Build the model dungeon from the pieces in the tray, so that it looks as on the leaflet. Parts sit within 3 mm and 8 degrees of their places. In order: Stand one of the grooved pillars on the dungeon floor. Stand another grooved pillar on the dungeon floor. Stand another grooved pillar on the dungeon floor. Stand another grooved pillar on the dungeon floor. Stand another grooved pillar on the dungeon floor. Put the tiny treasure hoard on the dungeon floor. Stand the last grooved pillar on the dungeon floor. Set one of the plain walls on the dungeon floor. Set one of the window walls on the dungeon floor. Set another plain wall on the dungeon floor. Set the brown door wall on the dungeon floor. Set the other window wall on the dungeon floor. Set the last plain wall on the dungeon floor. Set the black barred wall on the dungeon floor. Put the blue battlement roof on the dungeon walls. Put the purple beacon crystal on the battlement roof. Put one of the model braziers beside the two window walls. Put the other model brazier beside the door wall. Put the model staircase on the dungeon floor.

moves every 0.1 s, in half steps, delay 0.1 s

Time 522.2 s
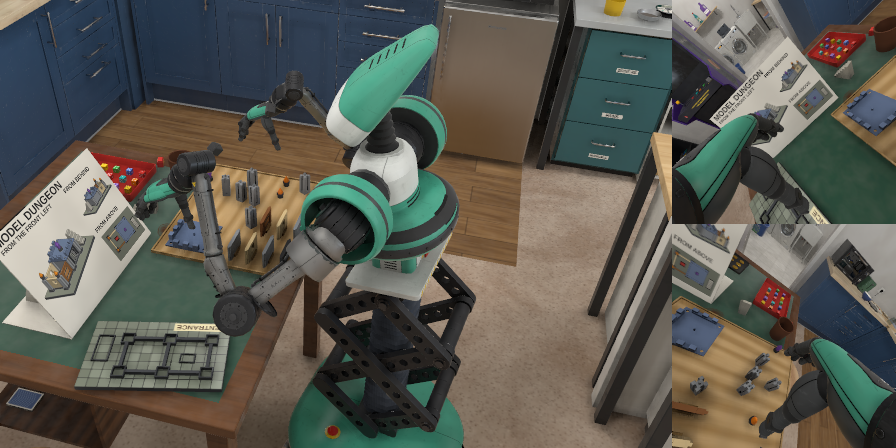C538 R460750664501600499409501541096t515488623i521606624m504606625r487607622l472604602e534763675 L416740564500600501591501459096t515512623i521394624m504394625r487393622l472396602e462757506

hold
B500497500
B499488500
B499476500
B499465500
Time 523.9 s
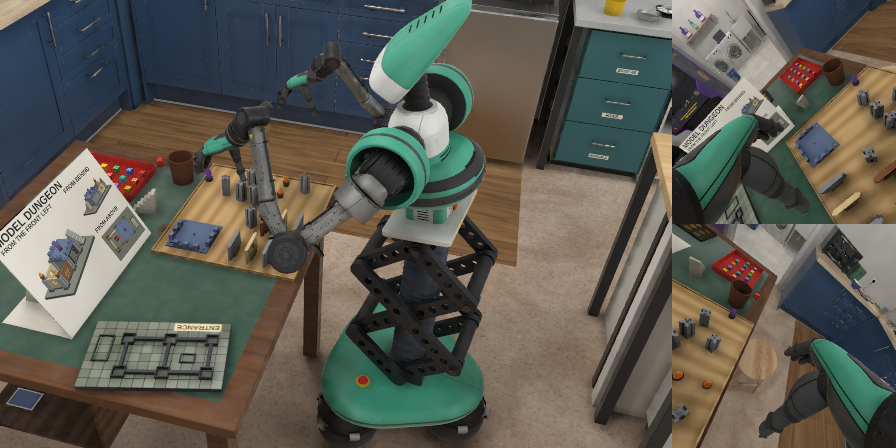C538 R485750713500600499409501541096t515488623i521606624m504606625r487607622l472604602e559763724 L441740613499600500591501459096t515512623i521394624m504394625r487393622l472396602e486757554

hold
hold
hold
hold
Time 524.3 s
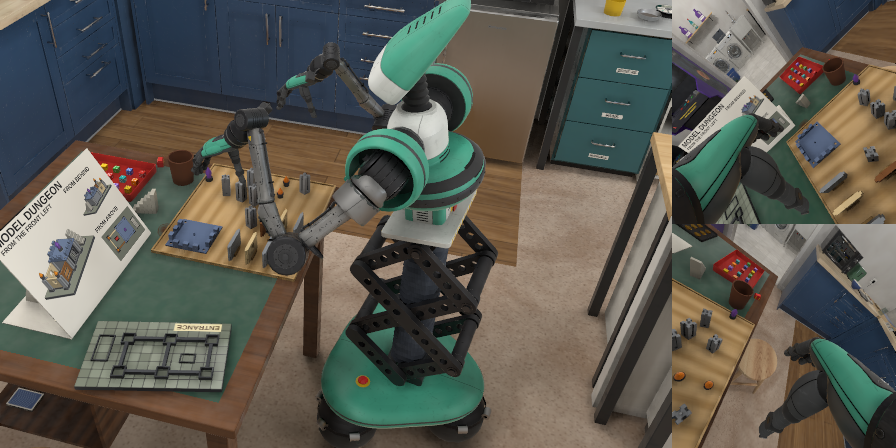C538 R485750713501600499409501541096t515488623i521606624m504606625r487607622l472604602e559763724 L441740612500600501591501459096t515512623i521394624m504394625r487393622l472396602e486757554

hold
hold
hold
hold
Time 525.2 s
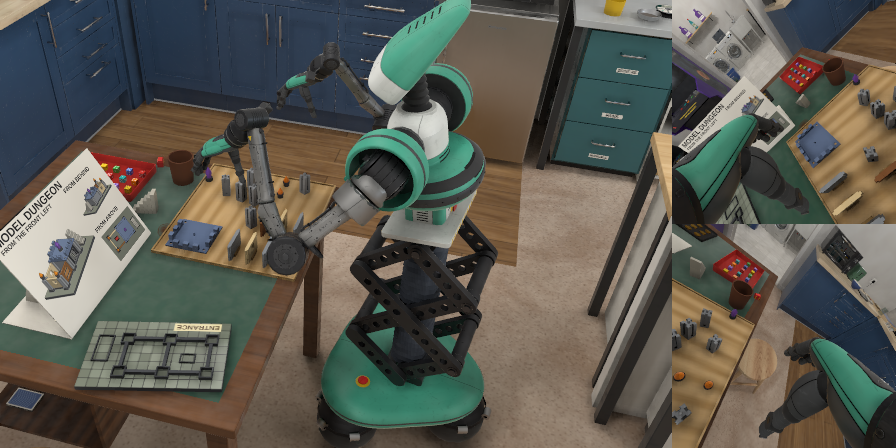C538 R485750713501600499409501541096t515488623i521606624m504606625r487607622l472604602e559763724 L441740612500600501591501459096t515512623i521394624m504394625r488401623l472398604e486757554

Lr503538450l506550456
Lr501511464l503523458
Lr501501486l500501475
Lr500500495l500499494
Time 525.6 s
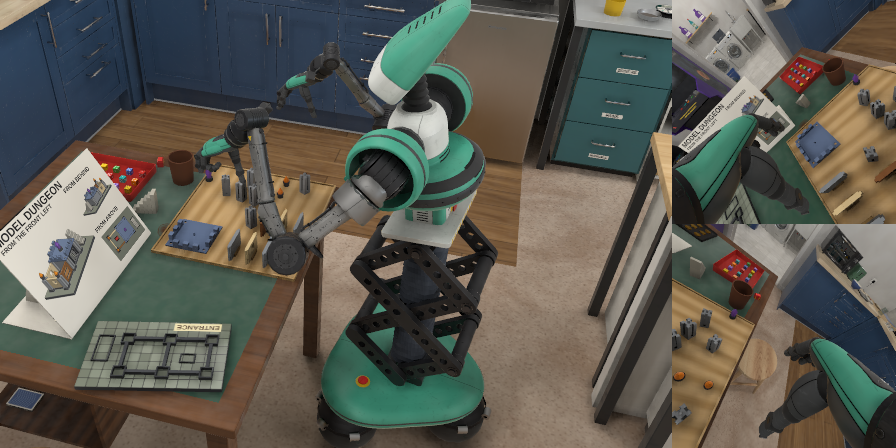C538 R485750713501600499409501541096t515488623i521606624m504606625r487607622l472604602e559763724 L441740612500600501591501459096t515512623i523394624m506394625r490460572l479463569e486757554

R504498501 L503500503t500497501i501507501m500504500l500499496
R517492506500498500500e516490519 L512500515500502500500t500491501i501513501m500509500e496492492
R536486513500496500500e535480537 L522506532500504500500t500489501i500514501m500512500e494482483
R556476523500494500500e556472551 L536518552500506500500t500488500i500512500m500512500l501500499e494478476
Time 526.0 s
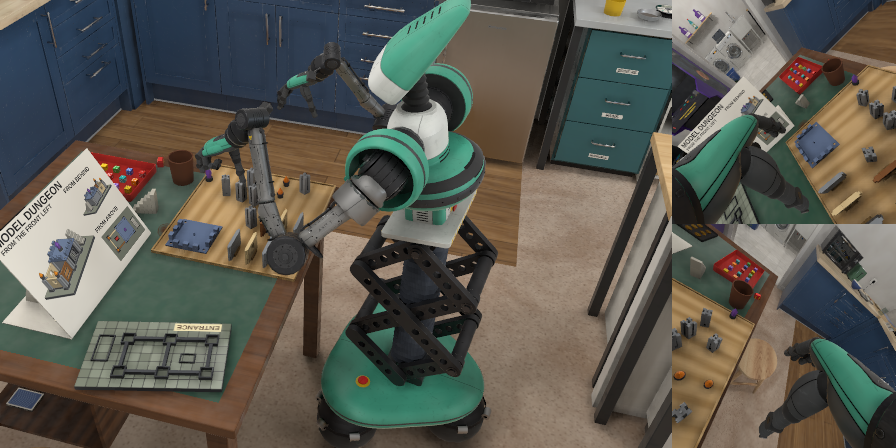C538 R486749713501600499408501540096t515488623i521606624m504606625r487607622l472604602e560762725 L442740614500600501591501458094t515509624i524402625m506398625r490460567l478461560e486757554

R571472528500492500500e573464555 L549532569500508500500t500488500i500511500m500512500e491474478
R582466532499492502500e594454558 L556538578500510500500t500488500i500511500m500512500e486472486
R587466535500490500500e610446554 L557542581500510500500t500486500i500511500m500512500e481472499
R589464535500490500500e619442542 L559542582500510500500t500488500i500510500m500512500e479478516
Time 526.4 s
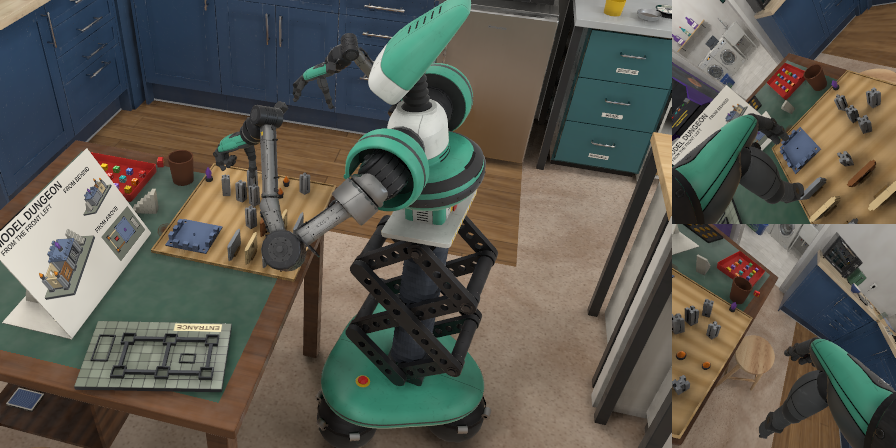C538 R500744719500600500407500536096t515488623i521606624m504606625r487607622l472604602e575755736 L451746627500600500588500453063t515493624i524417626m506413625r490460567l479461560e484751550

R589464535500490500500e617450524 L559542584502510501500t500490500i500505500m500507500e484498539
R589464535498490499500e601468503 L560542584503510499500t500497500i500503500m500505500
R587464535499490497500e576490492 L560542584501512498500t500498500m501503500
R582466532501490498500e555502484 L559542584500512500500t500497499i500504499r500500499
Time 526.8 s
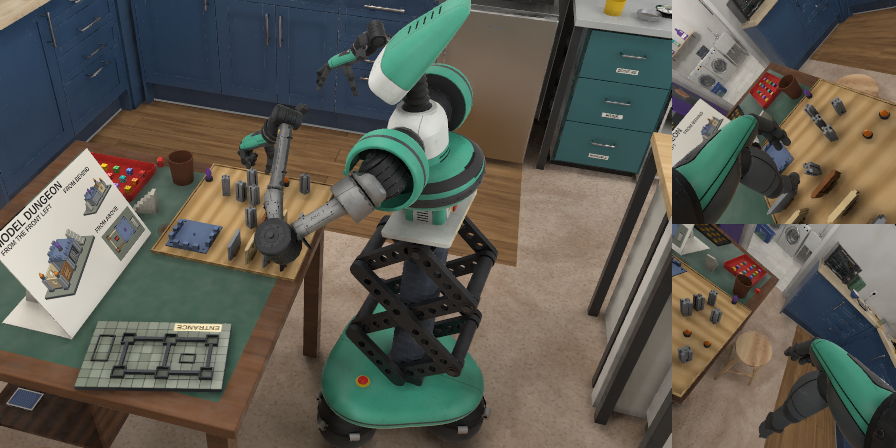C538 R518736726500600500404500529096t515488623i521606624m504606625r487607622l472604602e599746742 L464756645500600500585500447041t515481624i524426626m506425625r490460567l479461560e480750557

R571474526501492498500e542506484 L557544583500510500500t500501500i500501500m500501500
R554480520e534500489 L559542584502510501500t500497500i500502500m500502500
R535488515498496499500e526496493 L559542584502510501500t500500501i500499500m500501500
R516494508 L559542584500510500500t500499500i500499500
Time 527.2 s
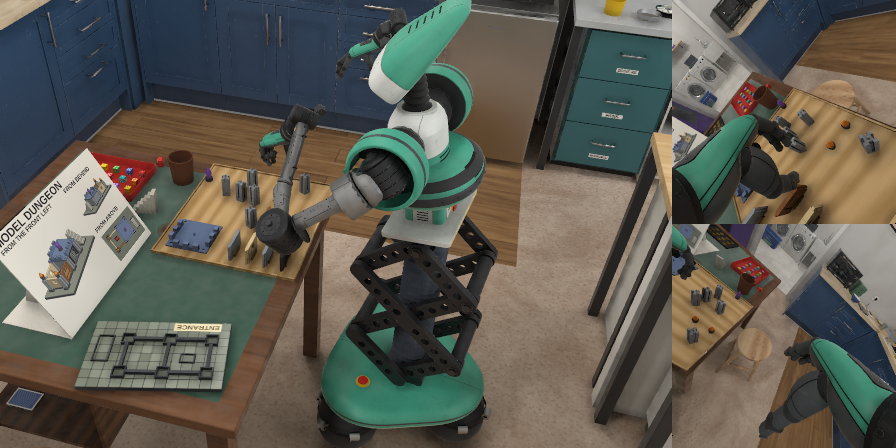C538 R532730731499600500403499523096t515488623i521606624m504606625r487607622l472604602e608747739 L476765662500600500580500440038t515480624i524428625m506427625r490460566l479461559e481755572

L557542581500510500500
R502498501 L555542576502510501500m500499500
L547542564503508499500
L530540539501506498500
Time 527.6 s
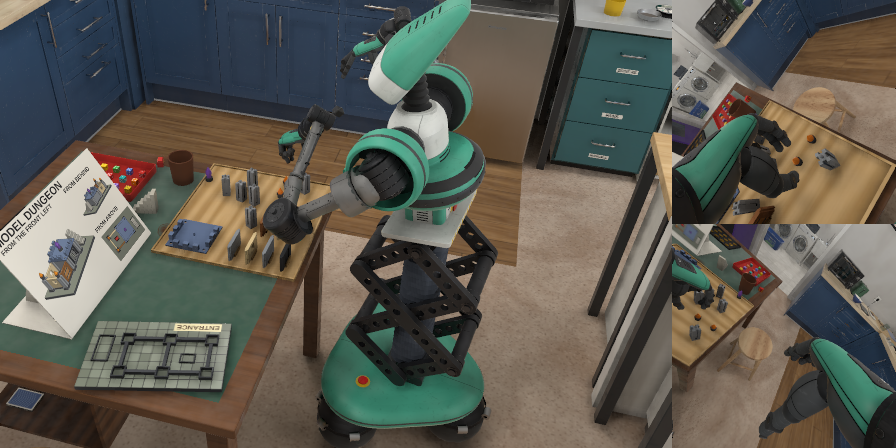C538 R535729732500600500402500522096t515488623i521606624m504606625r487607622l472604602e610746738 L488773680500600500576500434037t515479624i524427625m507428625r490460566l479461559e484759587

L513534518
L502518505
L500506500502500501500
R500500500
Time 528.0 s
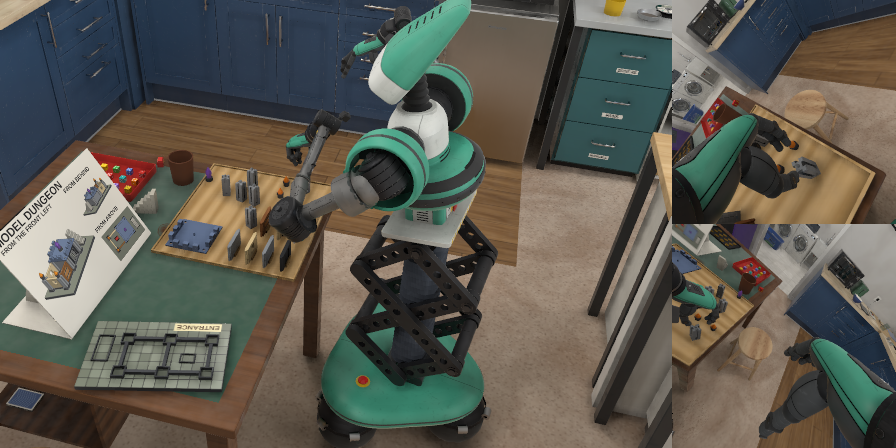C538 R535729732500600500402500522096t515488623i521606624m504606625r487607622l472604602e610746738 L492780685501600500574500432037t515479624i524427625m507427625r490460566l479461559e487761591

hold
L501502498
L504514495500502500500
L507526494502504501500
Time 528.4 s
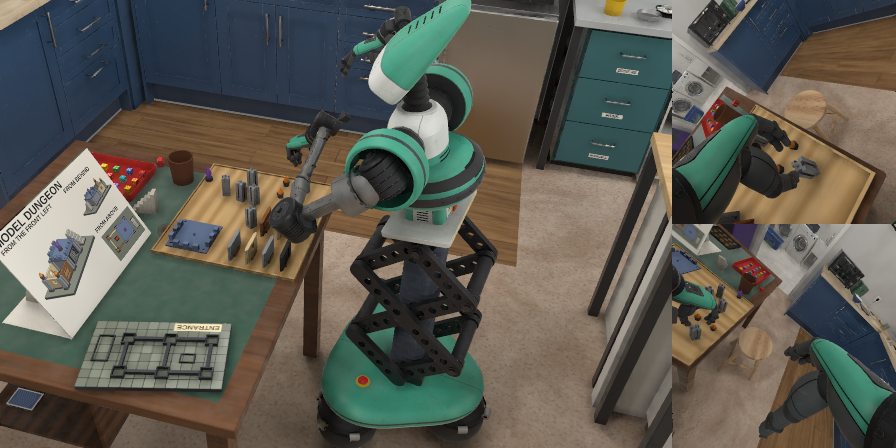C538 R535729732500600500402500522096t515488623i521606624m504606625r487607622l472604602e610746738 L493781685500600501574500432037t515479624i524427625m507427625r490460566l479461559e487761590

L505534493
L503538497t500496500i500504500m500504500e502508484
L501536498t500495500i500505500m500505500
L500528500i500505500m500505500
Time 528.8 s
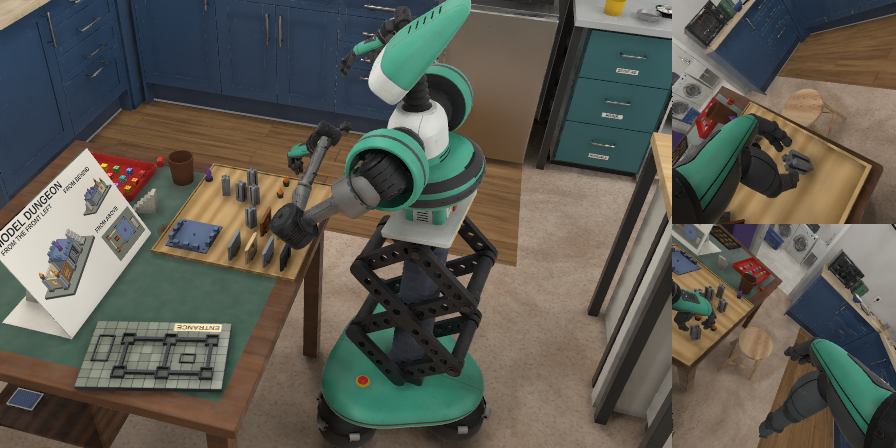C538 R535729732500600500402500522096t515488623i521606624m504606625r487607622l472604602e610746738 L494788684500600502572501431034t515478624i524429625m507429625r490460566l479461559e488763587

Lt500496500i500504500m500505500
Lt500499500i500501500m500501500
Lt500495499i500503499m500503499r500499499l500500499
Lt500498500i500503500m500503500r500499500l500500501
L500500500t499497500i500504500m500505500l500500501
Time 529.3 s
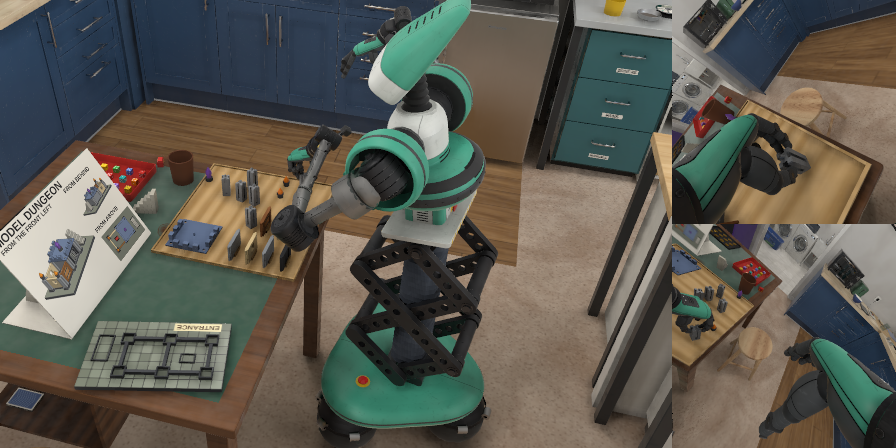C538 R535729732500600500402500522096t515488623i521606624m504606625r487607622l472604602e610746738 L494791684500600502573501431023t515472624i524434625m507434625r490460565l479461559e488764586

Lt500502500i500499500m500501500
Lt500495499i499501499m500501499l500500499
Lt501488497i499503499m499503498r500500497l500500497
Lt502483495i499507498m499506497l501500497
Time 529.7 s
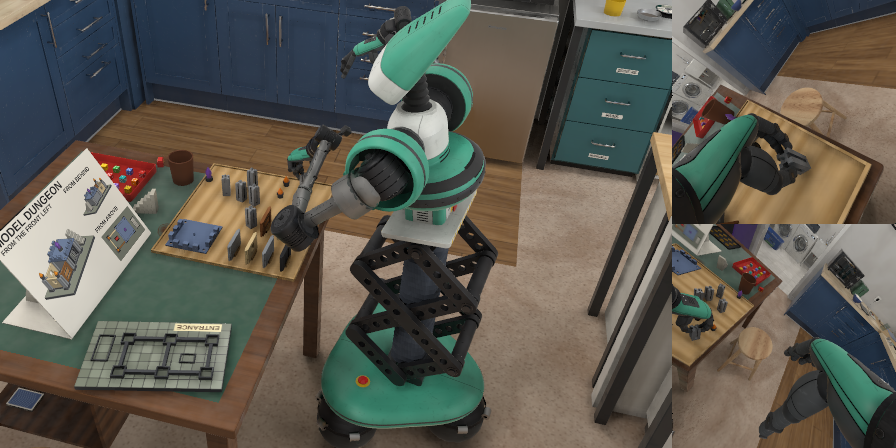C538 R535729732500600500402500522096t515488623i521606624m504606625r487607622l472604602e610746738 L494791684500600502573501431022t515472624i523435625m507436625r490459566l479461559e488764586

Lm499507497r500500497
Lt501486496i499509498m500508497r500500497l501499497
hold
Lr500500497
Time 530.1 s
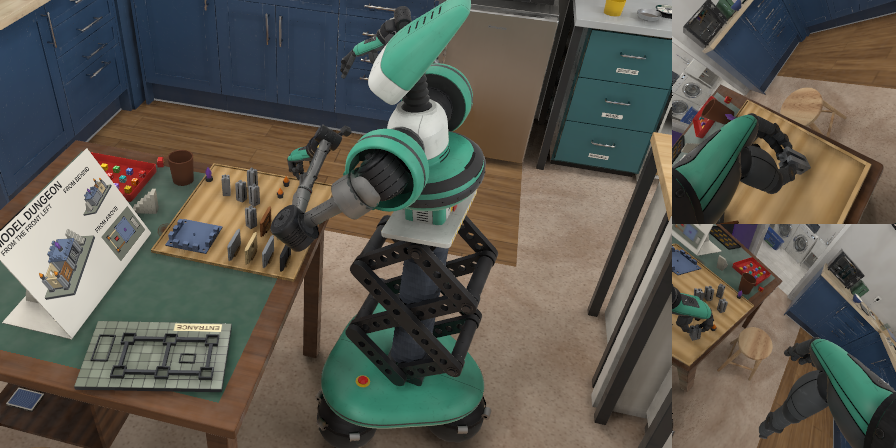C538 R535729732500600500402500522096t515488623i521606624m504606625r487607622l472604602e610746738 L494791684500600502573501431019t516469624i523436625m506436625r490459562l479460556e489764586

Lr500500497l500500498
L499486497
L499464497i499507498r500499497l500500498
L493438489500498500500
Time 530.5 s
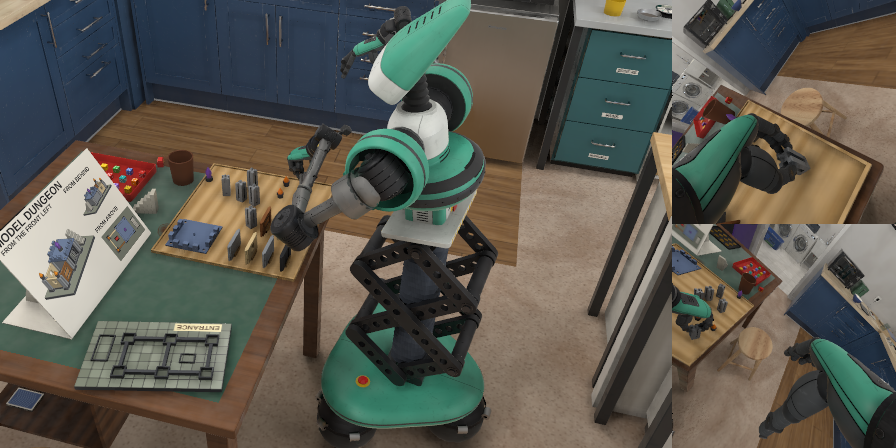C538 R535729732500600500402500522096t515488623i521606624m504606625r487607622l472604602e610746738 L493789684500600502573501431019t516470624i523436625m506436625r490460559l479460553e488764586

L486418475
L474420450498494499500m500507498r500499499l500499499
L461434428498490499500e476478450
L450462409500488500500e480484422
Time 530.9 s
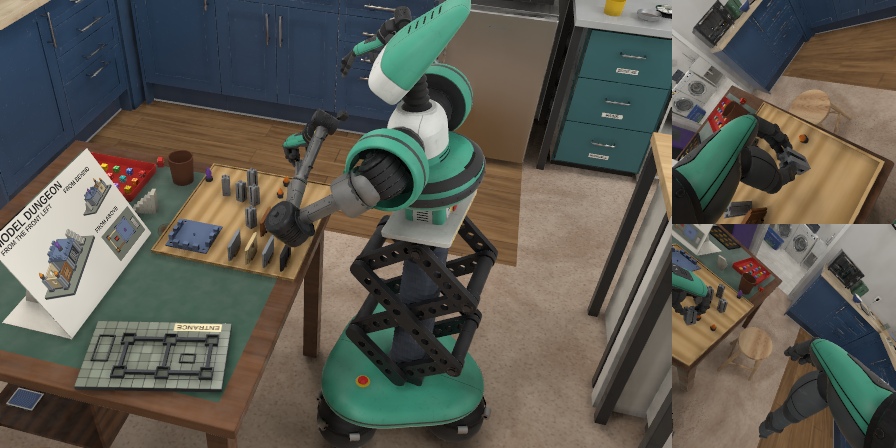C538 R535729733500600499402500522096t515488623i521606624m504606625r487607622l472604602e610746738 L489774677500600501575501434019t516470624i523436625m507436625r490458557l478459552e485760585

L445484401500488500500r499499499l500499499e491490403
L444500398499488497500e502492392
L444502398498488499500
L444506398498488499500
